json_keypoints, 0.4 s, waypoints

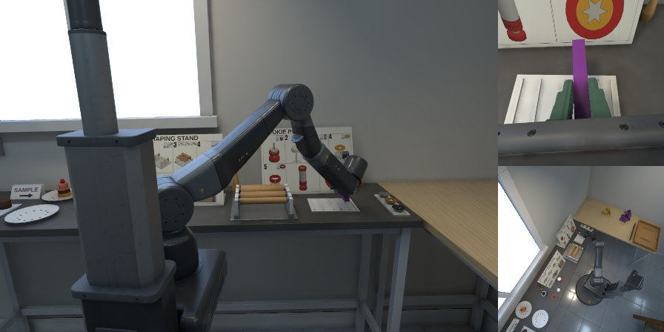R 603 -514 70, 80 7 -59, 14 -99 7, 18. Base. Camera -648 -303 496, 96 12 -26, 12 -99 -2
{"arm": {"points": [506.7, -522.0, 141.8, 600.2, -495.0, 69.1, 605.4, -532.4, 71.8]}, "base": [0.0, 0.0, 0.000]}

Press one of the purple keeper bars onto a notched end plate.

{"arm": {"points": [471.5, -375.9, 184.2, 565.9, -366.8, 110.0, 568.3, -386.4, 113.3]}, "base": [0.0, -0.1, 0.000]}
